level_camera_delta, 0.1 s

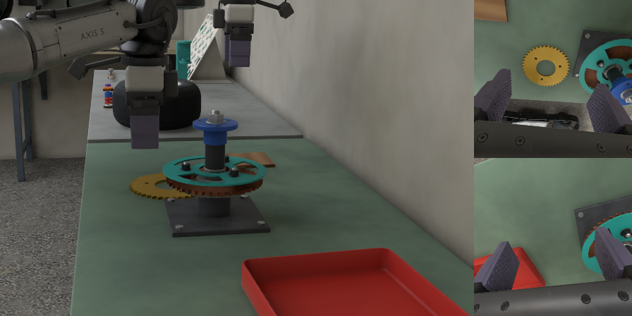R -132 225 947, 0 100 0, -11 0 99, 94. L 3 147 1284, 0 100 0, 11 0 -99, 94. Base. Camera 418, 1 27 96, 100 -3 0

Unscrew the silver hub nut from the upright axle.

R499501501500500500500 L499500501 B505452487
